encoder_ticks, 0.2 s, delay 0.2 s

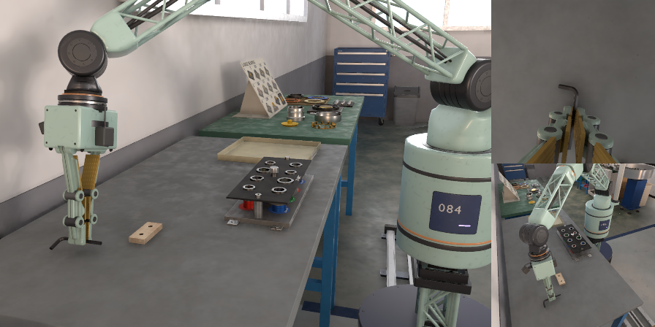R joints 49 58 63 15 52 -147, 773 -745 843, 25 3 -97, -97 0 -25, 5. Torso joints 37. Base. Camera 1432 -188 1218, -91 -30 -29, -31 95 -1
2604,2708,2759,2220,2643,371,5,37,0,0,2048

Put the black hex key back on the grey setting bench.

2603,2711,2782,2226,2599,351,0,37,0,0,2048
